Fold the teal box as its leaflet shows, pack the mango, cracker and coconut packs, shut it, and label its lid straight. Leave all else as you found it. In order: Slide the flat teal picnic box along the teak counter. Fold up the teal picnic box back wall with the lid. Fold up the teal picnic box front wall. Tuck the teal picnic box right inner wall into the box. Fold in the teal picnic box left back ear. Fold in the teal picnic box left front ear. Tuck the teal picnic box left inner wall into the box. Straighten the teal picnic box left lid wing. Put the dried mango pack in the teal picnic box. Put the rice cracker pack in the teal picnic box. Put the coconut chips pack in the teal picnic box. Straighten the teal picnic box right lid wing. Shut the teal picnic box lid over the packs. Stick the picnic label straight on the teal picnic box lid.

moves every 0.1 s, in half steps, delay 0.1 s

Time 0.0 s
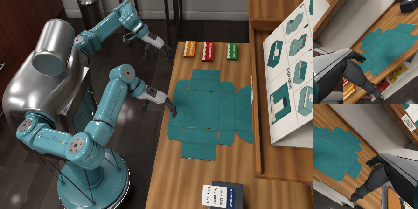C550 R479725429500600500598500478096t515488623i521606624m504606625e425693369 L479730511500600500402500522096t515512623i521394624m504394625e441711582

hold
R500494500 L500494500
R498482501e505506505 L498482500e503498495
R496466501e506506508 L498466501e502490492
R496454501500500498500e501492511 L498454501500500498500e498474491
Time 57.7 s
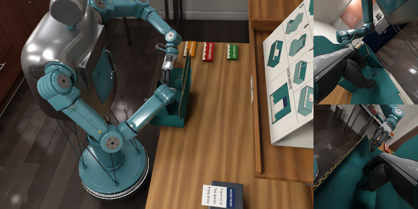C550 R490776478501600500528499596037t515521624i521573625m504572625e429750418 L486771511492593463518538591054t515488624i521420625m503418625e457721606

L493502494i500498501
Rt500506499m500500499
Rt500500501i500497500m500502500
Rt500497501i500499501
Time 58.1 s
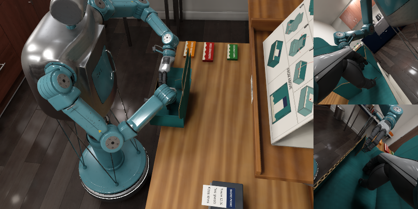C550 R490777479501600501528499596025t516530623i521571624m504569624e429750418 L483771509492593463518538591055t515488624i521418626m504418625e457722606

Rt500495501m500502501
Rt500494501 L513500522500498500500
Ri500501500 L532500560500494500500i501500499e483480527
Rt499494501m500501500 L543498590498492500500e472474538
L545494598494490500500e465476539
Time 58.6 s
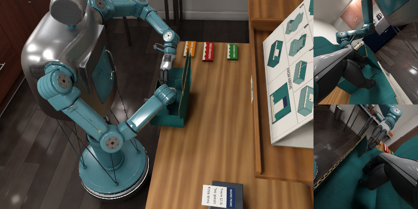C550 R490776479501600502528498596027t516529623i521570625m504571625e428750418 L485771512493593463517538591055t515488624i521418626m504418625e455720609

L530498601487486501500e454478542
Rt500493502 L510502606483482502500i499500500e442474547
L491508607479480503500
Ri500501501 L479514604475478502500
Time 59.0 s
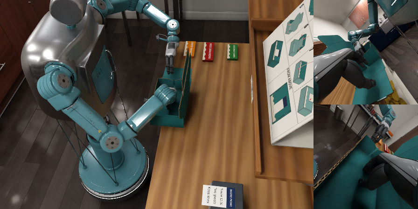C550 R490777479501600501528499596027t516529623i521571624m504571625e428750418 L492770537497589454507546589055t515488624i522418625m504418625e446714618

L474520592475480500500e439486530
L476524576478482498500e448510516
L477526564480486499500e447532505
L476524554482488497500e449540499
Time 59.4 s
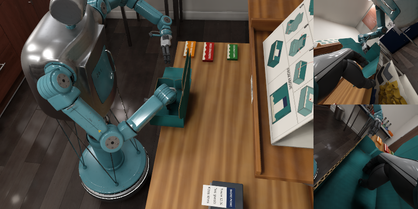C550 R490776479501600501528499596027t516529623i521570625m504572625e428750418 L488773556505579439494561579055t515488624i521418625m504418625e433712625

L480520544486490498500e457532497
L488514530492494500500e472520497
hold
L500502500
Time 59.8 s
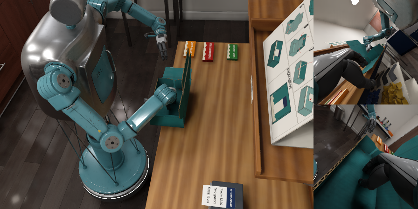C550 R490776479501600501528499596027t516529623i521570625m504572625e428750418 L484777566510572431489569571055t515488624i521418625m504418625e424718624

L500500498500500500500
hold
hold
hold
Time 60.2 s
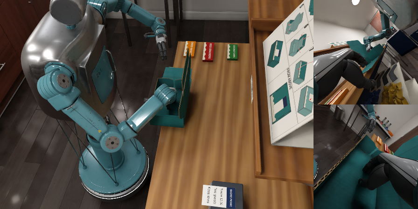C550 R490776479501600501528499596027t516529623i521570625m504572625e428750418 L484777566511572431489570571055t515488624i521418625m504418625e424719624

hold
L501500496
hold
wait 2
L499542504492500500500e493560471
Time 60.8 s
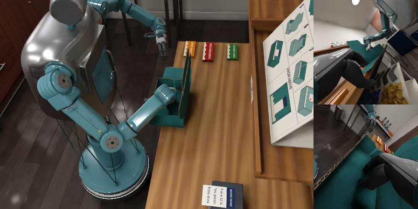C550 R490776479501600501528499596027t516529623i521570625m504572625e428750418 L484777566511572431489570571055t515488624i521418625m504418625e424719624

L500580502484500498500e493610438
L500582484484500498500e499610425
L503562464488498499500e501584432
L506542444492496500500e495564441
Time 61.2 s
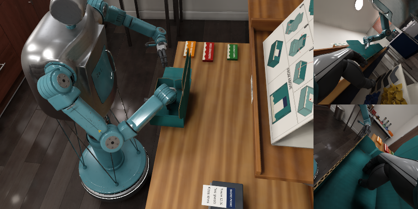C550 R490776479501600501528499596027t516529623i521570625m504572625e428750418 L484790564512564424490577564055t515488624i521418625m504418625e423736614

L511524433496496499500e490548452
L509500440500496500500
L505476456504498501500
L503458466508502502500
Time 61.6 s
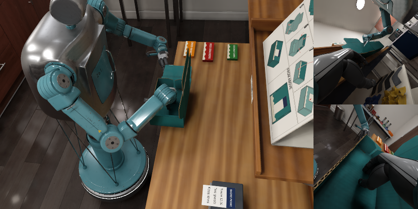C550 R490776479501600501528499596027t516529623i521570625m504572625e428750418 L485793551514562423489578561055t515488624i521418625m504418625e421746604

L504446470508504500500
L507440471508504500500m500500501
L509438471511504499500
L514436469512506495500
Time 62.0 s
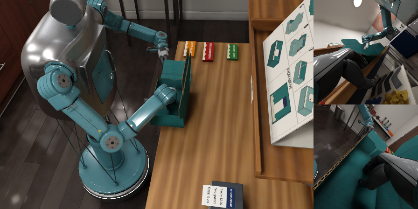C550 R490776479501600501528499596027t516529623i521570625m504572625e428750418 L486783545512567426490574566054t515488624i521418625m504418625e418742609

L517438465510506492500e521470524
L520444462510506492500
L525448459509506490500
L528450456509506490500m499500499
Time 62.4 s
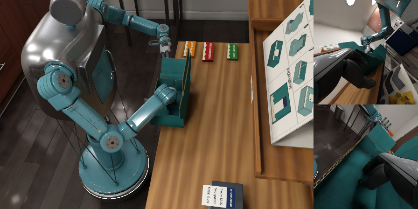C550 R490776479501600501528499596027t516529623i521570625m504572625e429750418 L490769537512573433497568573054t515488624i521418625m504419626e423736614

L528454454509506490500
L528456449507506487500m499499499
L526460447505506487500m500498500
L527466443503504488500
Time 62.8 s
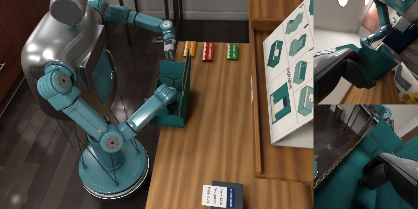C550 R490776479501600501528499596027t516529623i521570625m504572625e429750418 L496759527516576437507563577054t515488624i521418625m503420625e432734613

L526476441503502488500m500498500
L523488436503502488500m500499500e539510469
L519500435503502486500i501499501e536512466
L518518439506498485500m501501501e527516468
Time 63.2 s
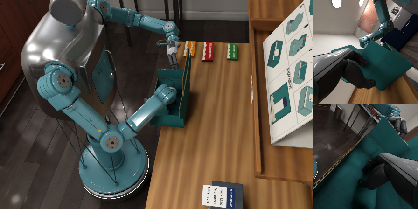C550 R490776479501600501528499596027t516529623i521570625m504572625e428750418 L501755514521576438514560578054t515488624i521420625m504418625e441736607

L516530446510494484500
L511524466i500497500m500501500
L503510486503498497500
hold
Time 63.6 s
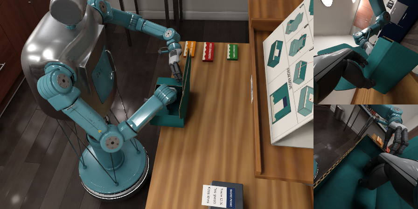C550 R490776479501600501528499596027t516529623i521570625m504572625e429750418 L504759505529576442517555582054t515488624i521418626m504419625e446738601

Li500499500
L502504499502500499500t500497500i500502500m500503500
L503514495505498497500t500495500i500505500m500505500
L507522489510496494500
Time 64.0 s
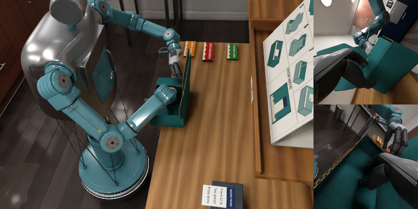C550 R490776479501600501528499596027t516529623i521570625m504572625e428750418 L504759505530576443517555582054t515487624i521418625m504419625e446738601

L507528487517496492500t500496500m500505500
L509530488521498491500t500496500i500505500m500505500
L506534491527498490500t500501500i501500500m500505500
L506536491534498490500m500505500
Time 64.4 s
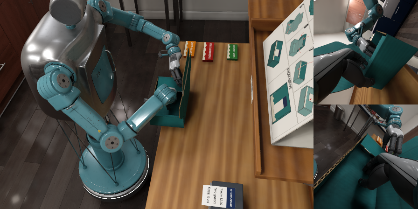C550 R490776479501600501529499596026t516529623i521571625m504570625e428750418 L505765503536581453518543588045t514483625i521421625m504426625e448738600

L507536496535500491500t501493499i500505500m500502500
L507530498533500492500
L506524500533498492500
L506520500531498493500t500495499i500504499m500503499
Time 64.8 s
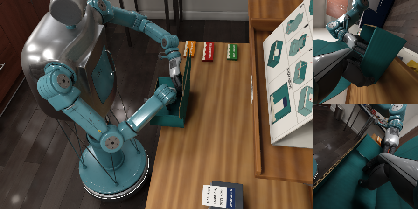C550 R490776479501600501528499596029t515527623i521571625m504572625e429750418 L506771503542587474520519596038t515479624i521424626m504428625e453736597

L506514501526500494500i500504499
L503510503520500495500t500497500m500503500
L503506505511500497500t500497500i500503500m501503500
L502504507t500496500i500504500m501503500
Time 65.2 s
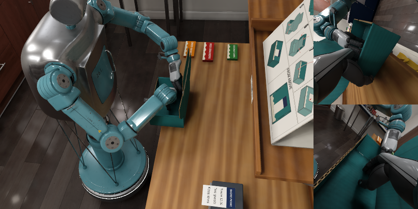C550 R490776479501600501528499596030t515526624i521571625m504572625e429750418 L507773504546588489520501598031t515475623i521427625m504430625e457736594

L504504507502500500500t500495499i500505499m500504499
Lt500494499i500506499m500505499
Lt500494499i500506499m500505499
R502500500500500500500 L502500500t501494499i500507499m500505499
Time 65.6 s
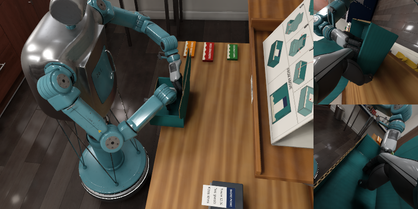C550 R490776479501600501528499596030t515526624i521571625m504572625e429750418 L507774505546588490520500598023t515469623i521429625m504432625e457736594

Lt501493499i500508499m500506499
R502502500 Lt501492498i500508499m500506499
Lt501489497i500508499m500506499
Lt501487496i500509498m500507498
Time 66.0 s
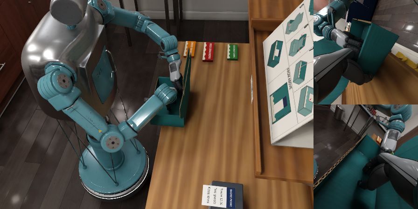C550 R490776479501600501528499596033t515524624i521572625m504572625e429750419 L507774505546588490520500598022t516470623i521432625m504434625e457736594

Rt500498500 Lt501486496i500510498
R499510498t500497500 L500502500t501484495i500511497m501507498
R495520495500500502500t500496500 L499502504t501483495m501508498
R496522493 L501504504t501482494i499512497
R496522493t500495501 L501504504t501481494m500509497
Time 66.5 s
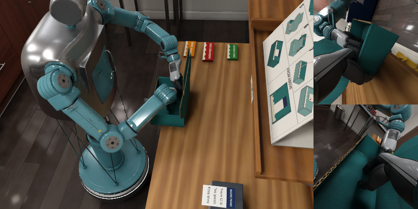C550 R490776479501600501528499596033t515524624i521572625m504572625e429750418 L507774505546588490520500598020t516469623i521432625m504434626e457735594

L500504506i499514496
Rt500494501 Lt502480493m500510496
Rt500493502 L503504505501500502500i500516495m501511496
Rt500492502 Lt502479492
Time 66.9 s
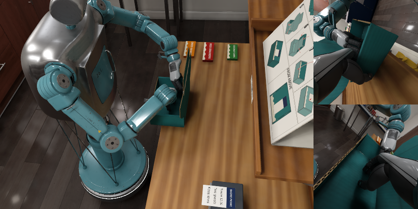C550 R490776478501600501528498596033t515525623i521573625m504572625e428750418 L507774506546588490521501598019t515468623i521432625m504434626e456735595

Rt500491502 Lt502479492i500516495m501511496
L501502504t502479491i499515495
Rt500490502 Lt502477491i499516495m500511496
Rt500489501
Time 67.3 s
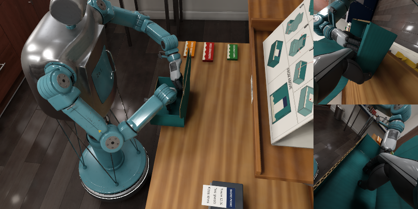C550 R490776478501600501528499596033t515524624i521573625m504572625e429750418 L508774506546588490520500598011t516464622i521437624m505438624e457735595

Lt503478490i500514495m500510496
R495522495500500502500t500488501 L499500498t503477490i500513496m500510497
R496522493 Lt504477489i500512495
Rt500488501i501500500 Lt504475489i499514495m500511497
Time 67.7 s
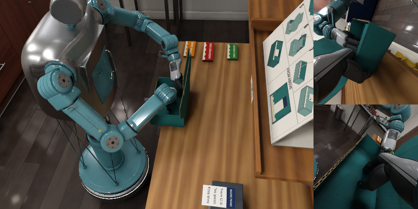C550 R490776479501600500528499596033t515523624i521572625m504572625e429750418 L508774507546588490520500598004t515461622i521442623m504442624e456735595

Lt504473487i499515494m501512496
Lt504472486i499516494m501512495
R496522493t501487501 Lt504470485i499516493m501513494
hold
Lt505469483i498517492
Rt501487501i500501500 Lt505468482m501513493
Rt501484501i500503500m500503500
R496520491t501483501i500505500m500504500 L499502498500500492500t504474487i500514494m501512494
R496516491t501482502i500506501 L499504498503500482500t504478490i501511495m500510495
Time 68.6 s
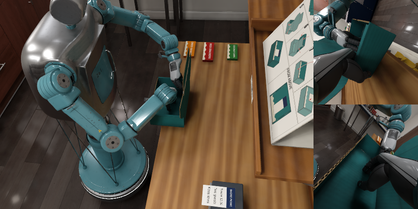C550 R490776479501600501528499596034t515522624i521571625m504572625e429750418 L508774507546588490521500598003t515461622i520443624m505443625e456735595

R496512493t501484501 L498506500504500478500t503481492i500509496m500509496
R497508495t500489501 L498508500504502476500t502484494i500507498m500508497
R497504495t500505499i500498499m500499500 L498508500504502476500
R499500496t500519498i500493499m500497500 L498510500502500476500t502485494i500506498
